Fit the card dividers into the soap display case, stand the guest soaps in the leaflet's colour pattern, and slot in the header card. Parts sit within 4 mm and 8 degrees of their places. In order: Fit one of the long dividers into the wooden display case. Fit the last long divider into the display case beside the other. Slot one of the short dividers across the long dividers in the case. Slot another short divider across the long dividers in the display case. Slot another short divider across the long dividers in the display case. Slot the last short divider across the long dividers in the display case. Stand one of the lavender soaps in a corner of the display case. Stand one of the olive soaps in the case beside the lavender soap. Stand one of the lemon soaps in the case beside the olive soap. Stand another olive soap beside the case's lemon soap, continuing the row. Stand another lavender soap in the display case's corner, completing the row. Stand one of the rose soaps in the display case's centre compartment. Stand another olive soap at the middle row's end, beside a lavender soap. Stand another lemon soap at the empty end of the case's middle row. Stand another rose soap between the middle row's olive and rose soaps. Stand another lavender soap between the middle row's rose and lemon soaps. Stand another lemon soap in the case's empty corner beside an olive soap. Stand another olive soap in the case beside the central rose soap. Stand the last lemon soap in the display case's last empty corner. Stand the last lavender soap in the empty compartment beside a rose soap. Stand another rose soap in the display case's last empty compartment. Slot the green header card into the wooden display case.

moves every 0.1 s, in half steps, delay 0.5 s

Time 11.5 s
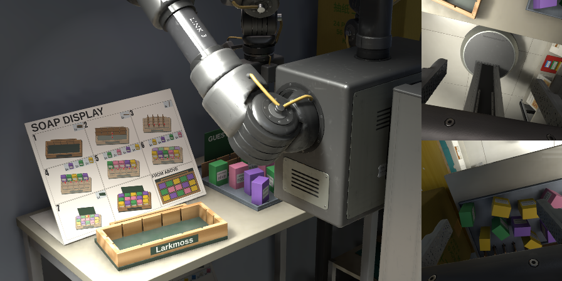C521 R598653700500600500421500439110e646544692 L525627623500600500579500562110e470544595

hold
R500496500 L500496500
R500484500e500484500 L500484500e500484500
R500468500e500468500 L500468500e500468500
R501452498e501454498 L501452498e501454498
R501444498e503450495 L501444498e500450496
R501444498e503448495 L500444500e500448496
R500450500e501450498 L500450500e501450498
R500452500e500452500 L500452500e500452500
R500454500e499454502 L500454500e499454502
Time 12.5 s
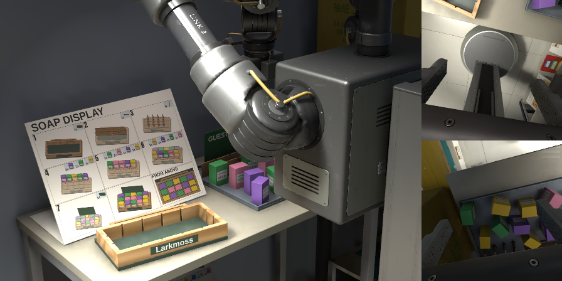C521 R598650700500600500421500439110e646541692 L525624623500600500579500562110e470541595

R500452500e500452500 L500452500e500452500
R500454500e499454502 L498454499e500454500
R500452500e500454500 L499454497e500454500
R500460500e498458504 L501460498e498458504
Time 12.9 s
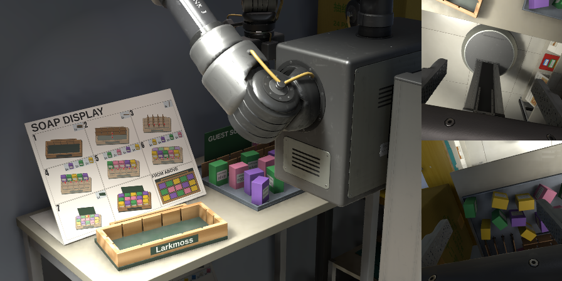C521 R598639700500600500421500439110e647531691 L525613623500600500579500562110e470531594

R498472499e494466508 L500472500e498466508
hold
R500496500
hold
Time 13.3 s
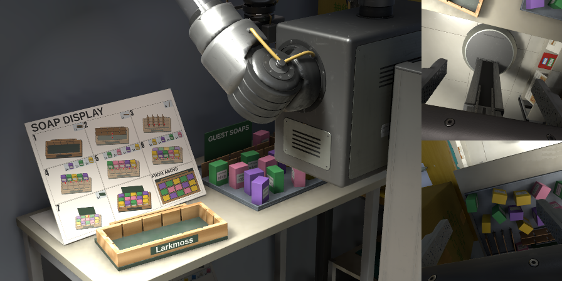C521 R598629700500600500421500439110e647520691 L525603623500600500579500562110e470520594

hold
hold
hold
B499500504
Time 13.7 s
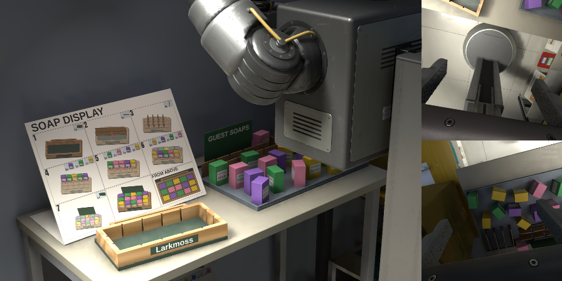C521 R598624700500600500421500439110e646515693 L525598622500600500579500562110e470515595

B498500513
B496500525
R496500498 B494500536
B491500547
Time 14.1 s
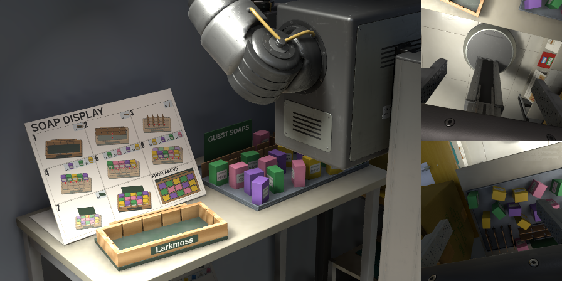C521 R598624700500600500421500439110e646516692 L525599622500600500579500562110e470516595

L498498495 B490500556
R499498497 B488499566
R499498497 B487499573
L499500497 B486499576
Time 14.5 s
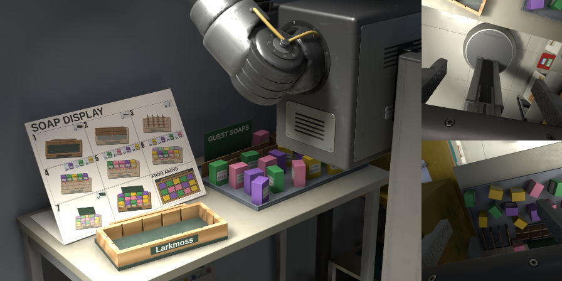C521 R592625700500600500424500435110e639516695 L523599619500600500576500565110e469516586

B486499579
B486499580
B486499580
B486499579
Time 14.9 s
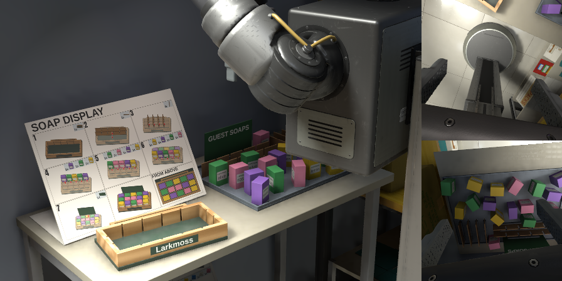C521 R576625697500600500434500425110e624516699 L519598607500600500565500576110e470515569

B486499575
B488499568
B489499560
B491499551
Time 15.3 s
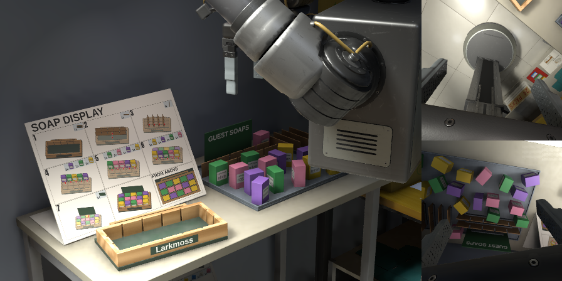C521 R548625685500600500455500411110e591515700 L516598584500600500544500590110e480516532

B492500541
L500500504 B494500531
R501500503 B497500519
R503500504
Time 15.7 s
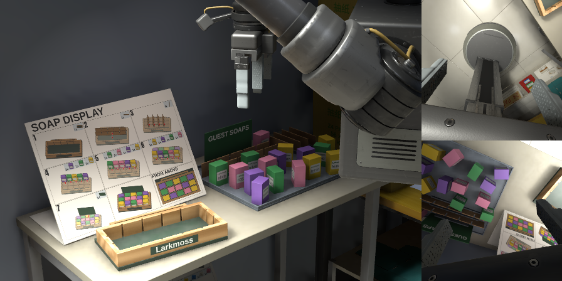C521 R530624673500600500473500404110e573515696 L518598567500600500526500597110e490516512

hold
hold
hold
hold
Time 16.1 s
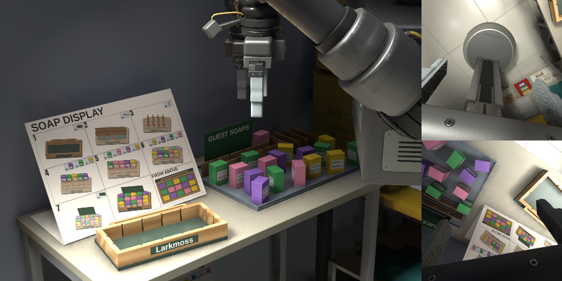C521 R519624663500600500486500401110e559515691 L521598557500600500514500599110e500516499

hold
hold
hold
hold
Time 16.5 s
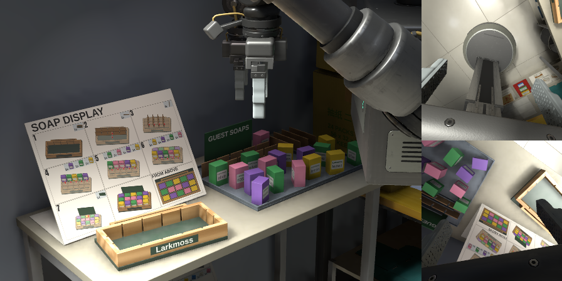C521 R518625662500600500487500401110e558516691 L521599556500600500512500599110e501516497

hold
R500498504
R499494513501502503500
R498492523503504504500
